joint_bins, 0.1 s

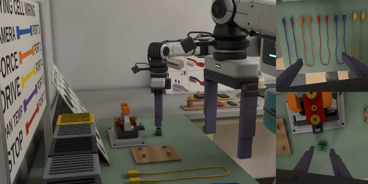R joints 80 60 -81 108 85 -92 58, 437 -295 56, 0 0 -100, -19 -98 0, 52. L joints 103 58 -84 120 -75 101 -107, 373 240 181, 0 0 -100, 17 -99 0, 128. Torso joints 330. Base. Camera 596 852 420, -7 -97 -21, -100 8 -2

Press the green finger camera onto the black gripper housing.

128 128 128 128 128 128 128 103 128 128 128 128 128 128 128 255 128 128 128 128
